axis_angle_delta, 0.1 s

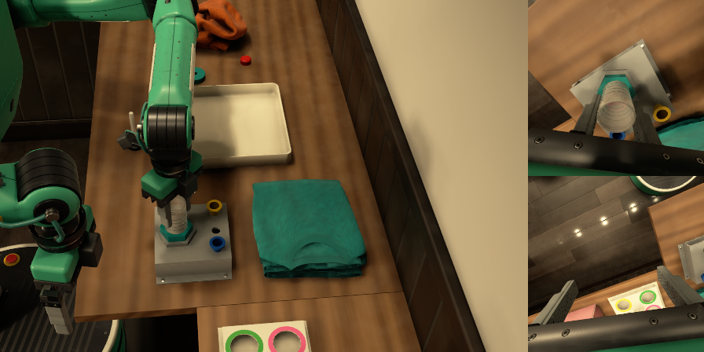R 464 -455 266, 0 0 -100, 0 100 0, 110. L 536 -162 108, 0 0 -100, 51 86 0, 42. Base. Camera 758 -985 1077, -5 69 -72, 99 11 3

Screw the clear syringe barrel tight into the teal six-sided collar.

right position: 0.0 0.0 0.0; rotation: -0.65 -0.76 -0.01 0.1
left position: 0.0 0.0 -0.3; rotation: 0.42 -0.47 0.78 0.3; gripper: 3.7
base: 0.0 0.0 0.0
